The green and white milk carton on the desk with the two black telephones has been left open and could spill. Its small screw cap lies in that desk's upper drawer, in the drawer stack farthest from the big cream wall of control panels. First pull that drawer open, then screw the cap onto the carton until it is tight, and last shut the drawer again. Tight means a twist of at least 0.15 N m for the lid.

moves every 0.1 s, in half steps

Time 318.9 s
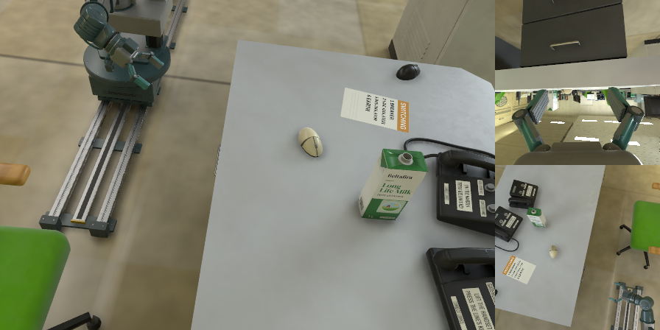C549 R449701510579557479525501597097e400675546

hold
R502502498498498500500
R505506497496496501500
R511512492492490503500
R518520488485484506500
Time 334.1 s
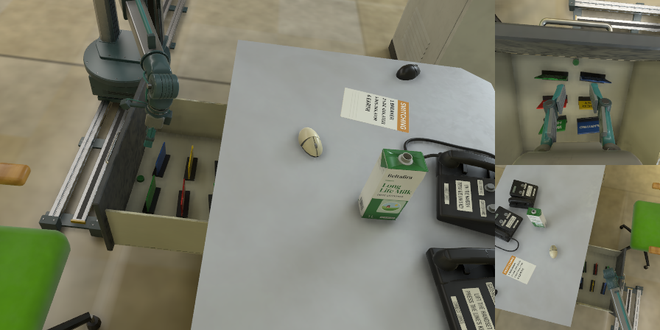C549 R445745486473596504501496600042e451685507

R473636502490520515500
R473632502493512509500
R471628502495506505500
R473618502
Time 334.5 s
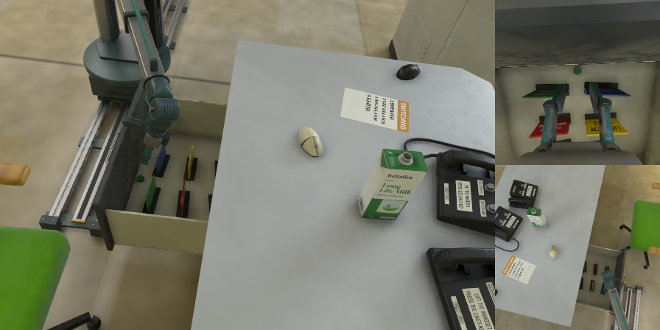C549 R440767486468595503508500600042e450705508

R475604503
R482578501
R488554500
R494530501
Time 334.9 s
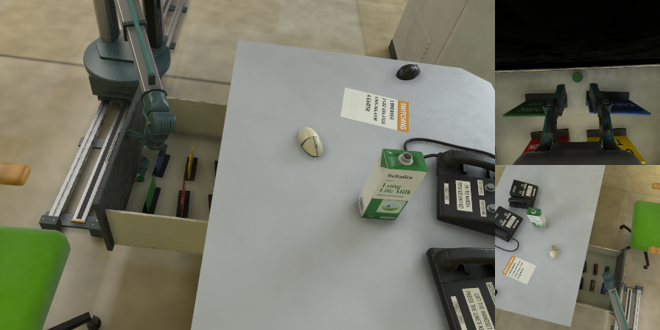C549 R437779486467595502508500600043e448718508

hold
R500504500
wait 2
R500506500
R498514500
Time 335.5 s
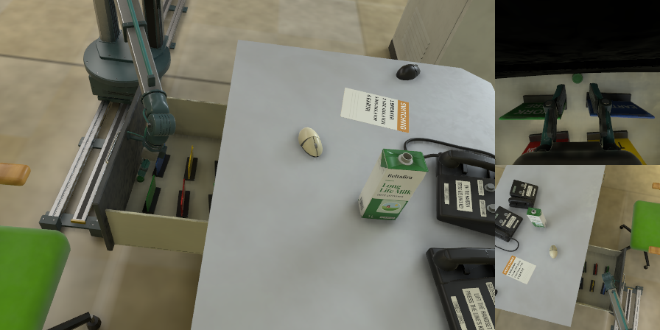C549 R437781486468595502508500600042e447720508

R494528499
R492538499
R490548501
R490554501502500500500
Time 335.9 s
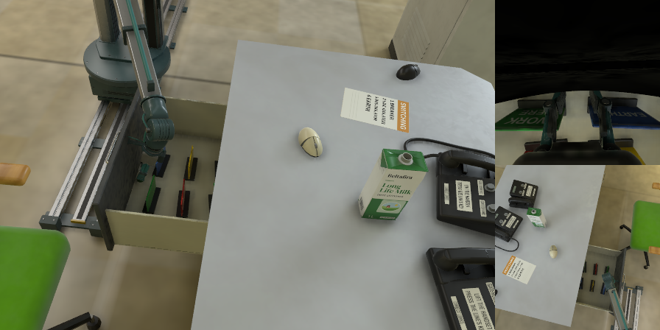C549 R436786486468595502508500600042e446725507

R490550501
R492542501
R494528501
R496518501
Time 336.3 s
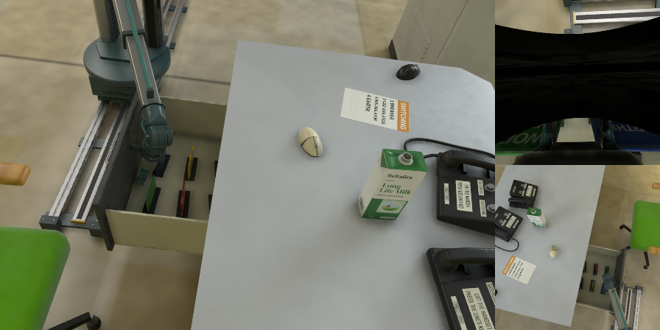C549 R435793486467595503508500600043e445732507

hold
hold
R500502500500500500460
R500500500500500500460
R500500500500500500460
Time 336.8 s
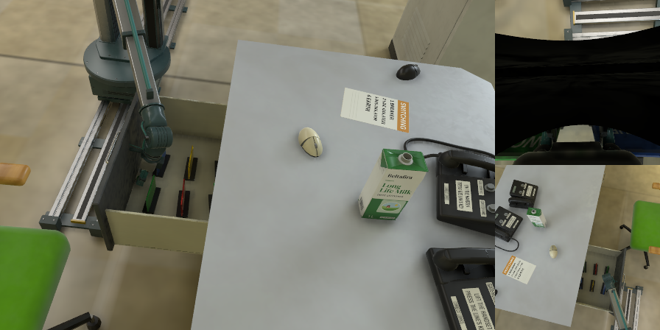C549 R434794486467595503508500600042e445733507

hold
R500500500500500500464
hold
hold
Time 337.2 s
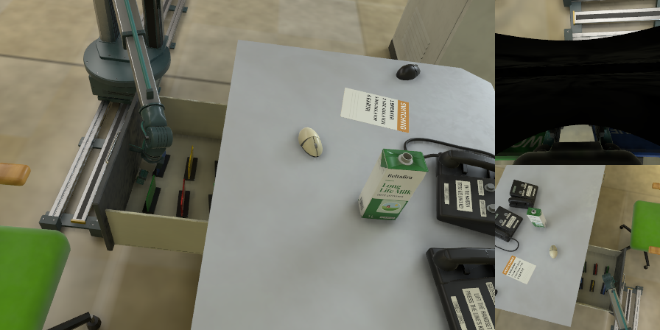C549 R434794486467595503508500600027e445733507

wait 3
R500498500
R500492500e500492500
R500480500e500480500
R500468500e500468500
